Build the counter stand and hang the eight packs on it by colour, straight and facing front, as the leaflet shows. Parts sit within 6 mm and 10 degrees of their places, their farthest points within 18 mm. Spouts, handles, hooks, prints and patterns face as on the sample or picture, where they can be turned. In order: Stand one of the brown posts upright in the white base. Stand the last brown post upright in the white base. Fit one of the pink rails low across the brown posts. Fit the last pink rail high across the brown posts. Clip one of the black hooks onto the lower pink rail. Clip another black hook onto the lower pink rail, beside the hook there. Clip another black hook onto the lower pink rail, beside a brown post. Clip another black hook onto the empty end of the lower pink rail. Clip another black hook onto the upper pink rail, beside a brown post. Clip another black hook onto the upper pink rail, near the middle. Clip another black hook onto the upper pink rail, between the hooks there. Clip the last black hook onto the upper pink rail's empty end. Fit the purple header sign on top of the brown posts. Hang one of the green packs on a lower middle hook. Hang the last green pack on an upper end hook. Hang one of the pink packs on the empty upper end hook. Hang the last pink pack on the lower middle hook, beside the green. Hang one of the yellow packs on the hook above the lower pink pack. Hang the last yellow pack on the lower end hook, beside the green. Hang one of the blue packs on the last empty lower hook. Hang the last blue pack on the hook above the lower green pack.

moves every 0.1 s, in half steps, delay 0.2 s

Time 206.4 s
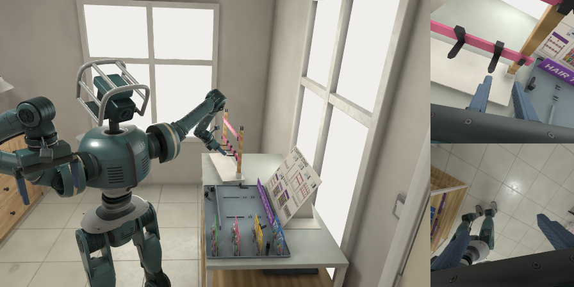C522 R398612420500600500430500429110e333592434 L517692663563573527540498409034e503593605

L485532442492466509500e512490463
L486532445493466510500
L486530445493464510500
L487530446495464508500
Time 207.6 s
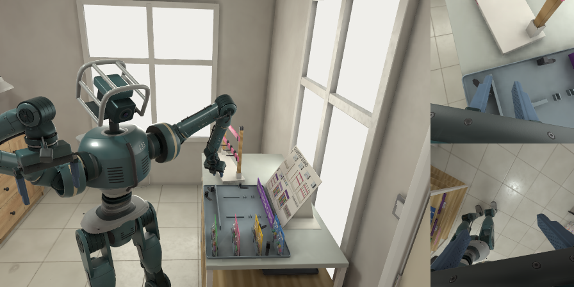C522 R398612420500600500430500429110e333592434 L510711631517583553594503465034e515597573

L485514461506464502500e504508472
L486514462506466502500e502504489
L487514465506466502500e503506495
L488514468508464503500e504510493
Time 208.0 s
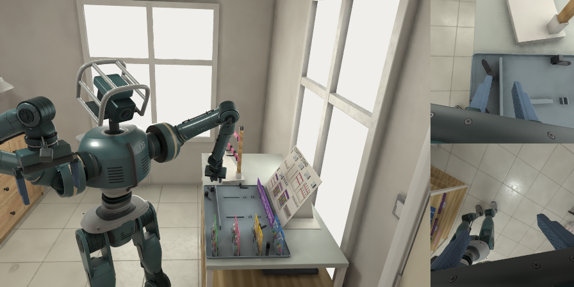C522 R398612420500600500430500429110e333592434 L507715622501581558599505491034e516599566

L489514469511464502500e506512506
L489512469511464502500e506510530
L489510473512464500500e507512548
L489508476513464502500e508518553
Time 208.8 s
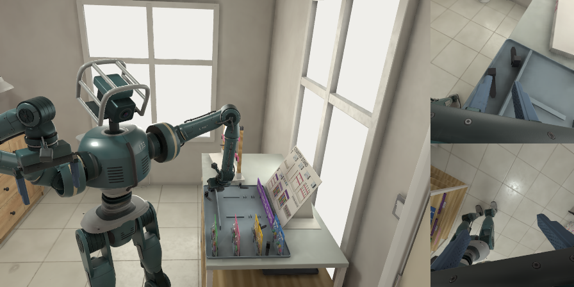C522 R398612420500600500430500429110e333592434 L502720610468570564591504541034e519606579

L496504492510480499500e502522533
L496502495507488500500e500514526
L498500499503494499500
L500500500500498500500
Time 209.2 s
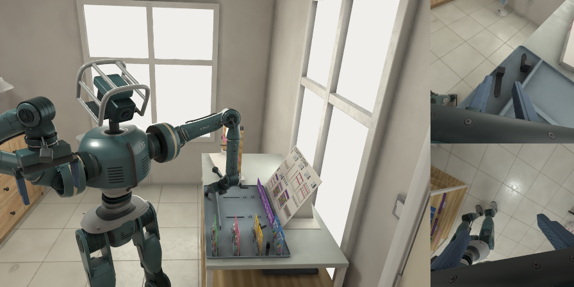C522 R398612420500600500430500429110e333592434 L501720608457565563582500557034e519611586

L500500500
hold
hold
L499502502
L496506507502500501500
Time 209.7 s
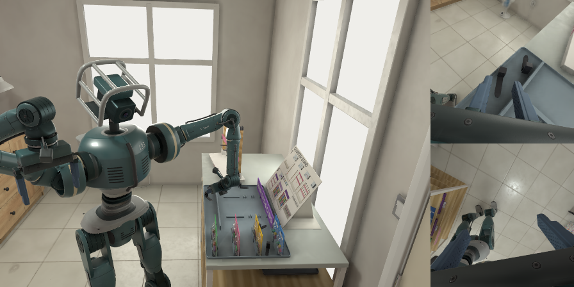C522 R398612420500600500430500429110e333592434 L501720608456564563582500558034e519611587

L490512512e501516513
L485520519502500501500e499524531
L481524526e496530543
L480526527e494532546
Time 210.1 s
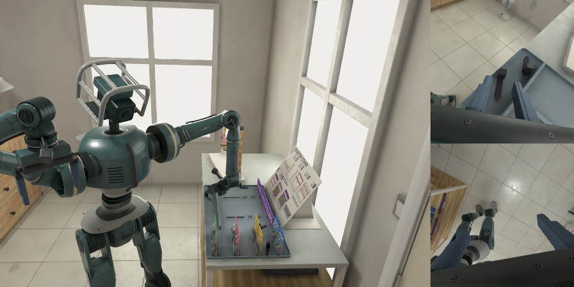C522 R398612420500600500430500429110e333592434 L499723610455563563582500558034e519614590

L483522522e493528541
L489518517e492522533
L493512510e494516524
L496506507e493510522
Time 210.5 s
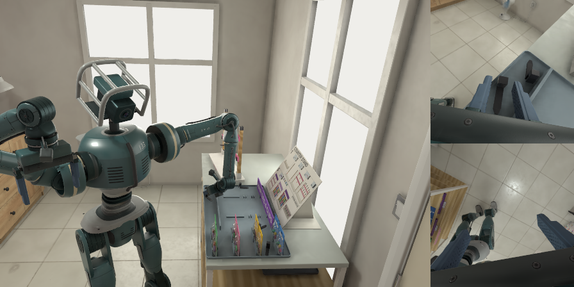C522 R398612420500600500430500429110e333592434 L495727615455563564582500558034e518620599

L498502503
hold
hold
L500500500500500500466
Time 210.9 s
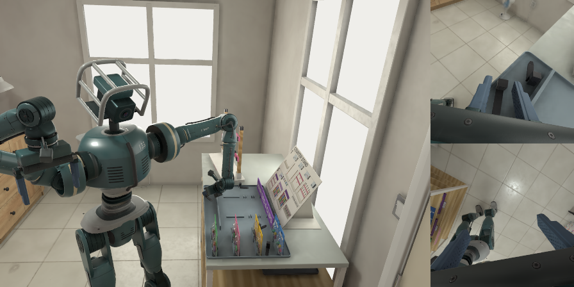C522 R398612420500600500430500429110e333592434 L494728616455563563582500558034e517621602

hold
hold
hold
hold
hold
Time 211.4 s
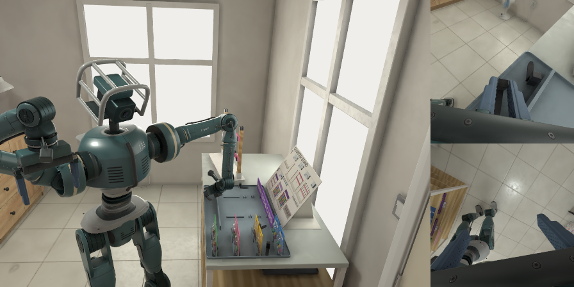C522 R398612420500600500430500429110e333592434 L494728616455563563582500558016e517621602

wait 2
L500494500
L500486500e492488512
L500472500e486476517
L500460500
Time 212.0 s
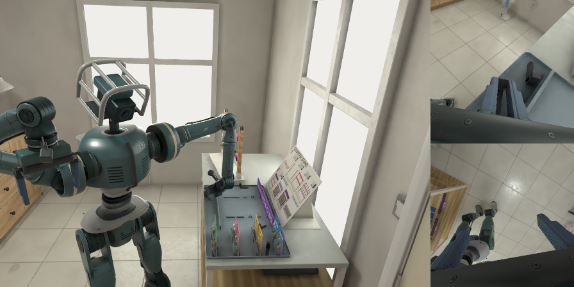C522 R398612420500600500430500429110e333592434 L494727616455563563582500558015e517620602

L500446500
L500438500
L498442499
L498452499
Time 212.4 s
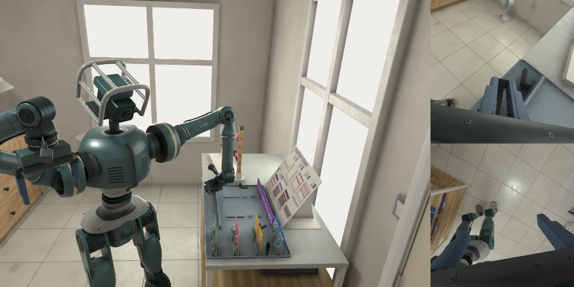C522 R398612420500600500430500429110e333592434 L495716616455563563582500558015e514609601

L500468500
L502482501
L500492500
hold
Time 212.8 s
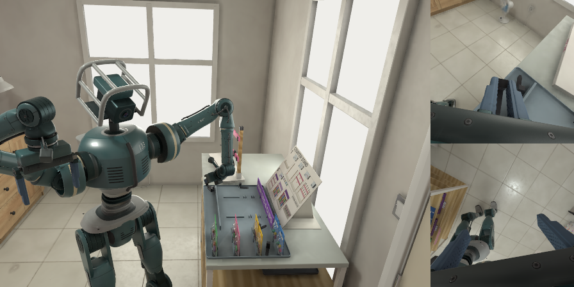C522 R398612420500600500430500429110e333592434 L495709616455563563581500558015e511602599

hold
hold
B499502502
B494507507
B487514515
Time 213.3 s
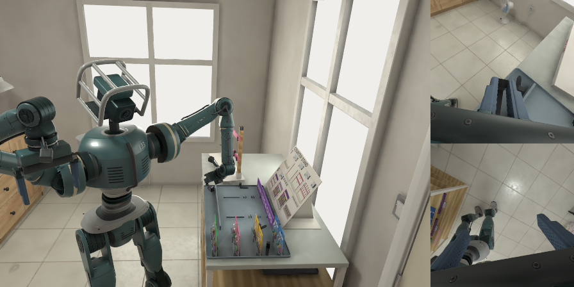C522 R398612420500600500430500428110e333592434 L494708616455563563581500558015e511601600

B481521523
B475527530
B471530534
B470532536
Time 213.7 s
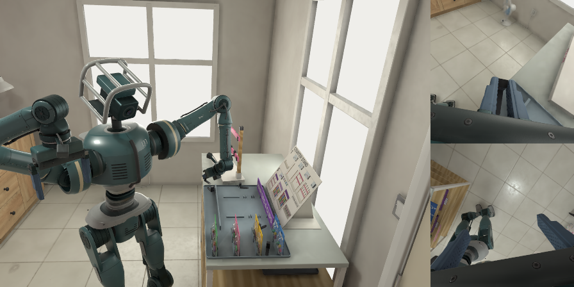C522 R405612431500600500435500424110e340592441 L490708633451563560578500563015e507601617

B470533536
B471531534
B474528531
B479522525
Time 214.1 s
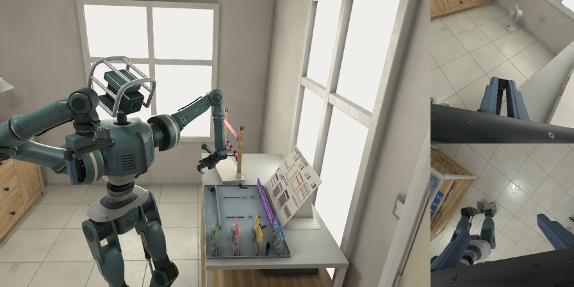C522 R417612452500600500443500418110e351592455 L479709661445563555570500571015e498601647

B485516518
B492509510
hold
L501498498
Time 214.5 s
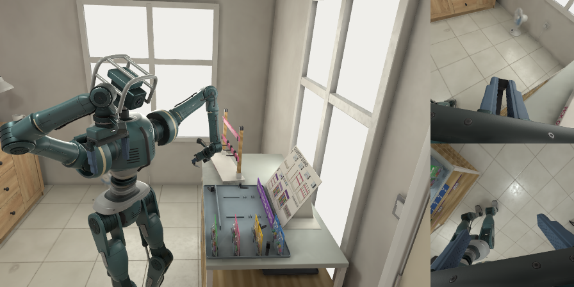C522 R422612463500600499448499415110e356592462 L472709676442563551566500575015e492601663

hold
hold
hold
hold
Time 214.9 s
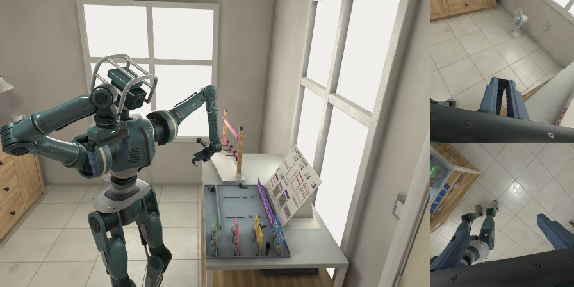C522 R422612463500600500448500415110e356592462 L472708675442563552566500575015e492601663

hold
L502500501498504499500
L502500504496508499500
L504498505491514499500
L507498507487518498500
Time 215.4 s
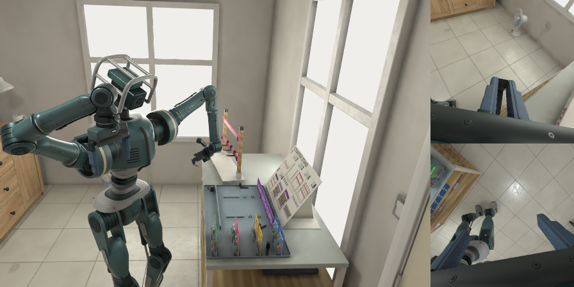C522 R422612463500600500448500415110e356592462 L473708676443564552568500574015e492601663

L508498510481524497500
L508498513479530496500
L510498514481532497500
L512496515481532497500
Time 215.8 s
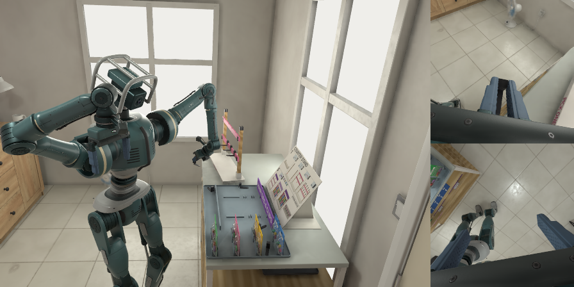C522 R422612463500600500448500415110e356592462 L474708677452570552578507562015e488596663

L514494519483532496500
L515494522484534495500
L515494522485534497500
L516492523485534497500
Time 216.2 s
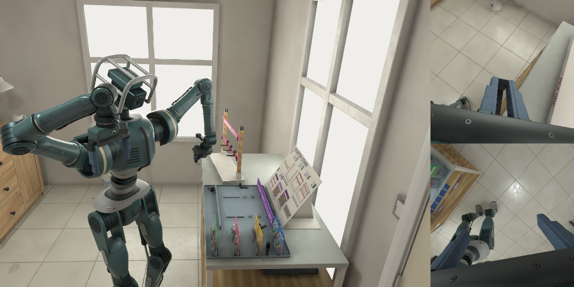C522 R422612463500600500448500415110e356592462 L477707681466579552591512541015e484589662

L517490525486534496500
L517490528487534494500
L519490529489536495500
L521488530492536495500
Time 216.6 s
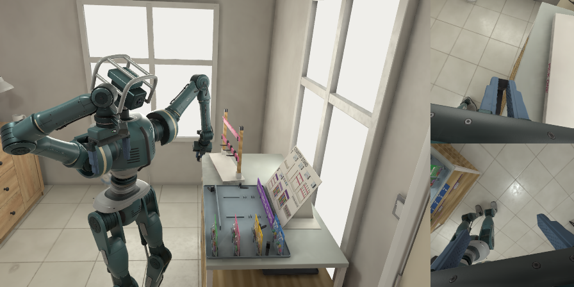C522 R422612463500600500448500415110e356592462 L480705686481585549598513515015e479584661

L520486532492536495500
L520486532492536495500
L521486533494536494500
L523484534497536493500
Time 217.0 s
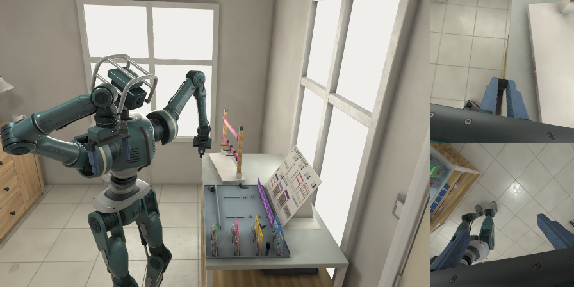C522 R422612463500600500448500415110e356592462 L484703693497589546599510488015e473580661

L522484536497536493500
L522484539497536493500
L524482540498536492500
L524482540500536493500
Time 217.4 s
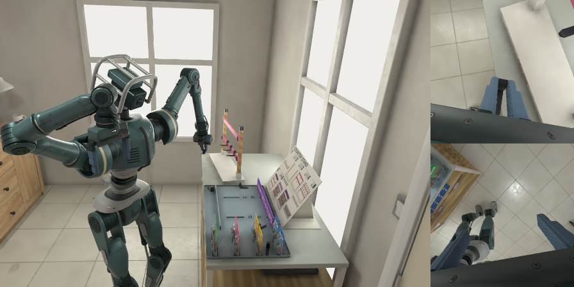C522 R422612463500600500448500415110e356592462 L489700700513590541592505461015e464578665

L523482541501536491500
L525480543503536492500
L526480544504536491500
L526480544504536491500
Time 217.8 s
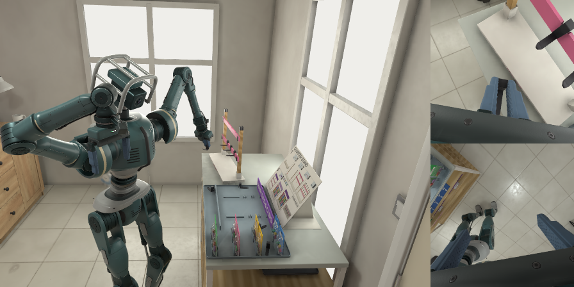C522 R422612463500600500448500415110e356592462 L494696709528589535579500438015e453579671

L525478545505536489500
L524478547508536488500
L524478547508534488500
L526476548509534489500
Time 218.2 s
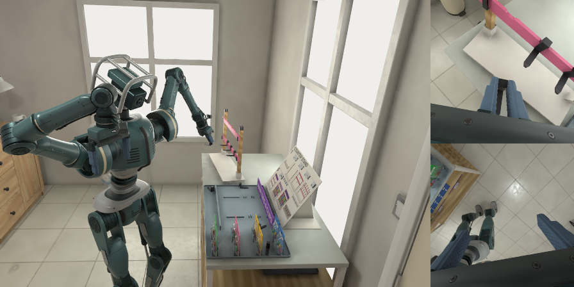C522 R422612463500600500448500415110e356592462 L499692718543586529559497419015e440583678

L528476549510534488500
L530478549510532488500
L536482543508528488500
L541488536505522492500
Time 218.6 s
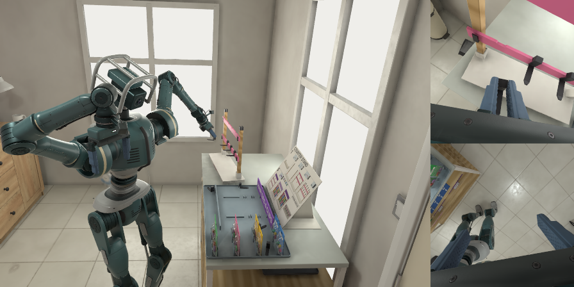C522 R422612463500600500448500415110e356592462 L504687728556580521537499407015e431592684

L543494529506514494500
L545500520
L536502511501502498500
L523502505
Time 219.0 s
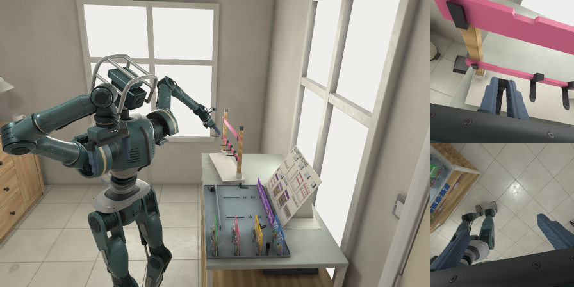C522 R422612463500600500448500415110e356592462 L513685736563576516523502403015e434599689

hold
L502500501
L500500500
hold
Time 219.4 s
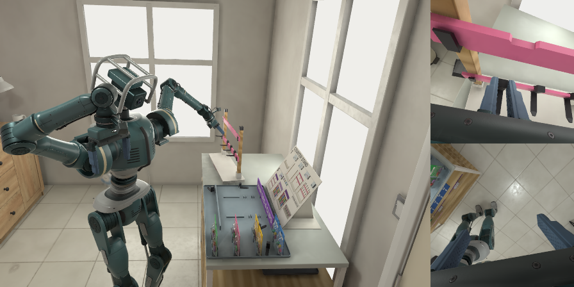C522 R422612463500600500448500415110e356592462 L517686737563576516522502403015e436600689

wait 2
L502504501
L504508501
L506512502502502501500
L508514503
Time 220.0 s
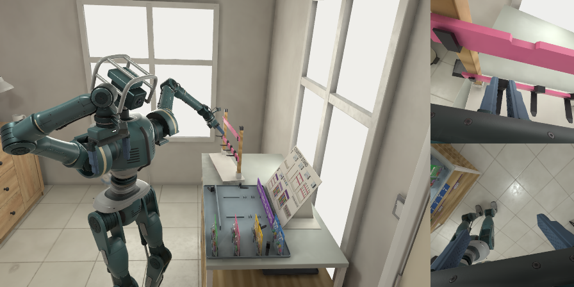C522 R422612463500600500448500415110e356592462 L518686737563576516522502403015e436601690

L511512502
L511510502
L508506503
L506504502
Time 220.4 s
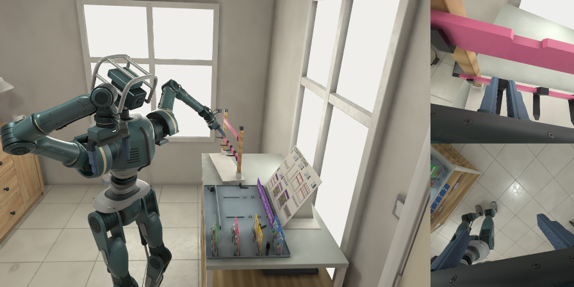C522 R422612463500600500448500415110e356592462 L519689737563576516522502402015e438603691

L504506501
L503510499
L500514500
L499516502
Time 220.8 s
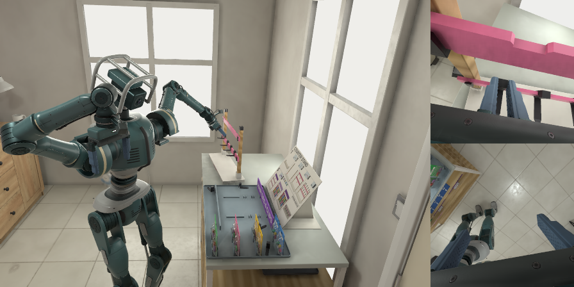C522 R422612463500600500448500415110e356592462 L521690738563576516522502402015e439604691

L497514501
L498510499
hold
hold
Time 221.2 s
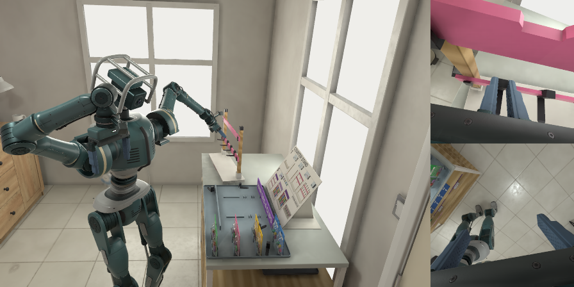C522 R422612463500600500448500415110e356592462 L520693738563576516522502402015e439606692

hold
L500500500500500500511
hold
hold
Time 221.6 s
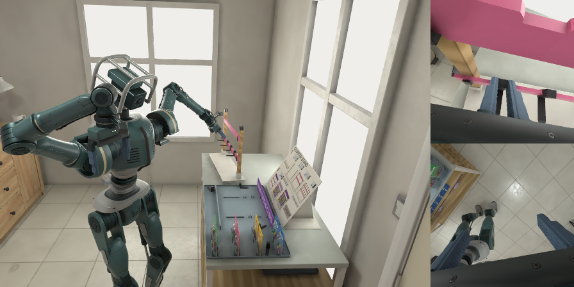C522 R422612463500600500448500415110e356592462 L520694738563576516522502402015e439606692

hold
L497498501
L496494499
L485488497
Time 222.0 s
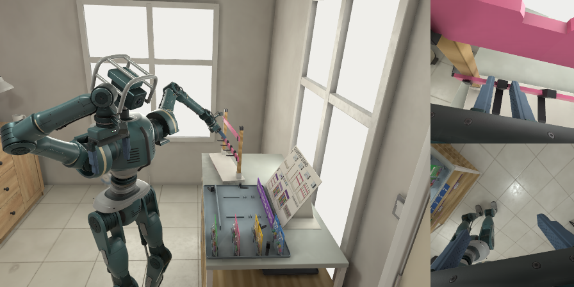C522 R422612463500600500448500415110e356592462 L520694738563576516522502402026e439606692

L469480492
L454478482
L446482469498498503500
L451494451496498507500
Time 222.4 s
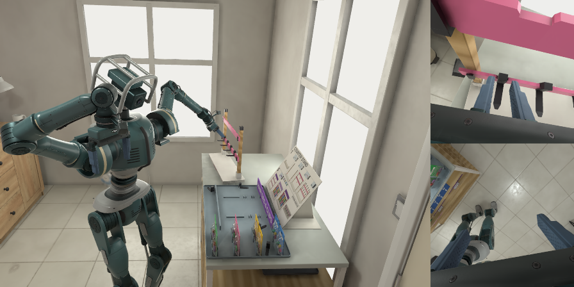C522 R422612463500600500448500415110e356592462 L514690736563576516522502402026e433602690

L462508430495496511500
L476520413492494516497
L487528403491494518500
L493532397490492519500
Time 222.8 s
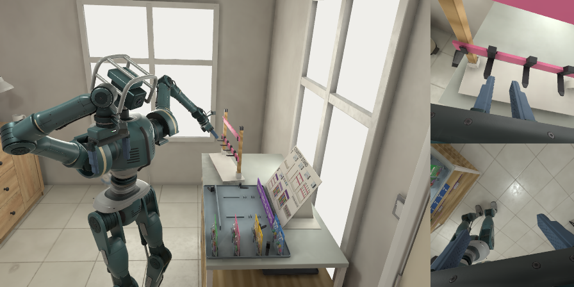C522 R422612463500600500448500415110e356592462 L506691722557581515525501403026e431592685

L495534394490492519500
L496534397491492518500
L496532397491492518500
L494532396490492519500
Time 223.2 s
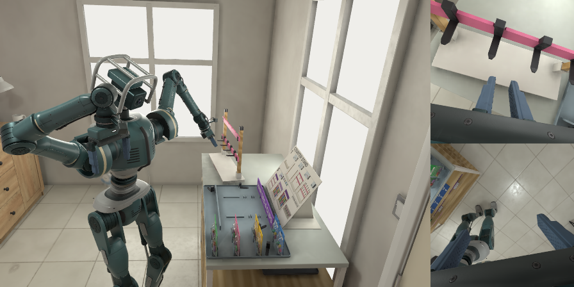C522 R422612463500600500448500415110e356592462 L505697700544589512531498405023e445584678

L494532396490492519500
L494532396491492518500
L494532396492492519500
L496532397492492519500
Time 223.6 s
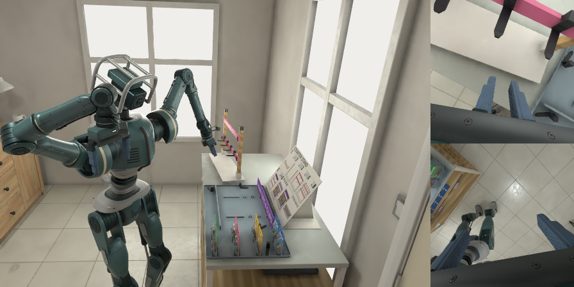C522 R422612463500600500448500415110e356592462 L504704678531595509537496407023e463581669

L497532395492492519500e584512445
L498530398492492519500e577514441
L497530402493492517500e575516430
L497528407493492517500e568518422
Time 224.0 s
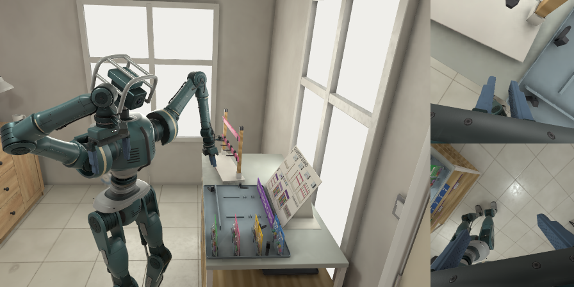C522 R422612463500600500448500415110e356592462 L503711656517598506544498410023e481583657

L495524413495492516500e559518421
L496520423496494514500e546516427
L496516437495496511500e532514447
L496512452495496508500e519512472
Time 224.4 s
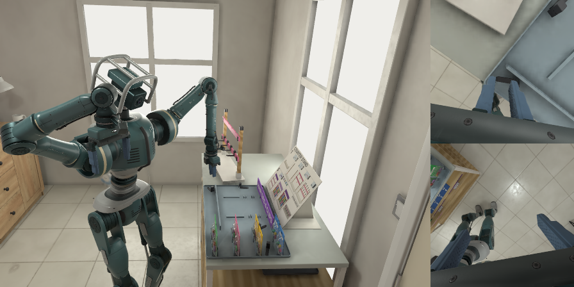C522 R422612463500600500448500415110e356592462 L502717637505600504549501413023e494587640

L496508466497496505500e509510489
L499506480498498503500e505506496
L501502491e503502499
Le502500501
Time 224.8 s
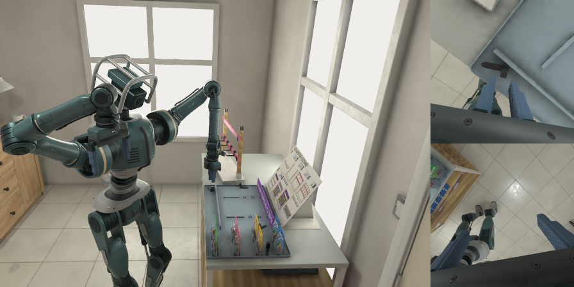C522 R422612463500600500448500415110e356592462 L501719630500600501551501414023e497589635

L500500500
hold
hold
L500506500e500508519
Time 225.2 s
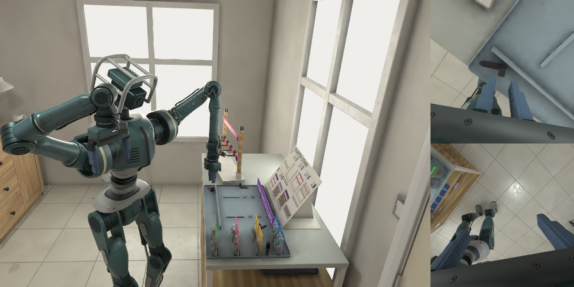C522 R422612463500600500448500415110e356592462 L501719629500600501551501414023e497589636

L500512500e501516534
L498520499e504526545
L498524499500498500500e506534549
L500528500e508536543
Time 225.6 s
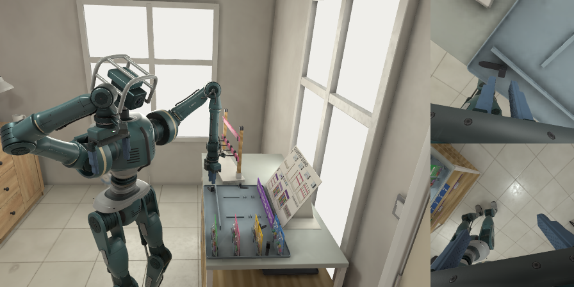C522 R422612463500600500448500415110e356592462 L501721629500600501551501414023e498592641

L502528501e509536534
L500526500e509534527
L500524500e508532524
L500522500e507528519
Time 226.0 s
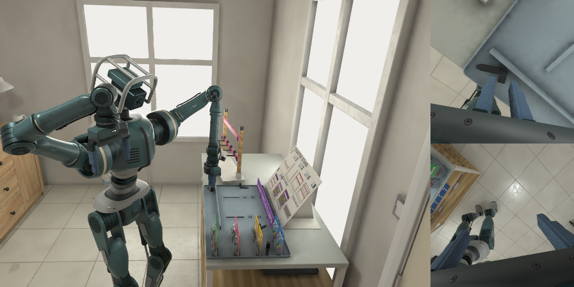C522 R422612463500600500448500415110e356592462 L501727629500600501552501414023e500600649

L500518500e505522511
L500512500e502516508
L500506500e501510506
Le501504503
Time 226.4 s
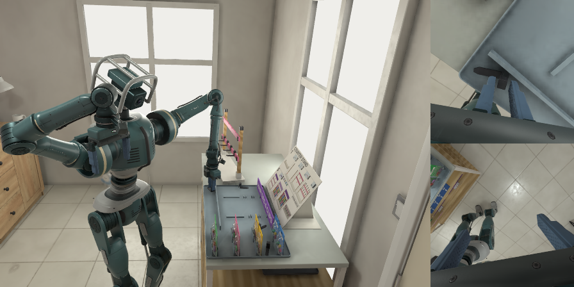C522 R422612463500600500448500415110e356592462 L501731629500600501552501414023e501604652

hold
hold
L500500500500500500477
hold
hold
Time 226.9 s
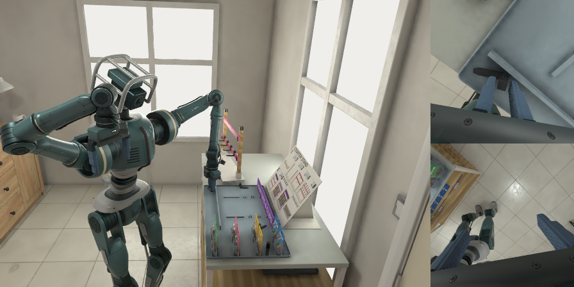C522 R422612463500600500448500415110e356592462 L501731629500600501552501414022e501605652

hold
hold
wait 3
L500492500
L501482503
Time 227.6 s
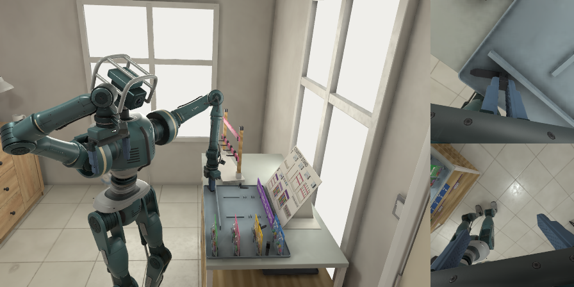C522 R422612463500600500448500415110e356592462 L501731629500600501552501414013e501605652

L501468510500496500500e484462487
L502454523502492501500e471448497
L504442545502486501500e453438510
L506438564500480500500e436438532
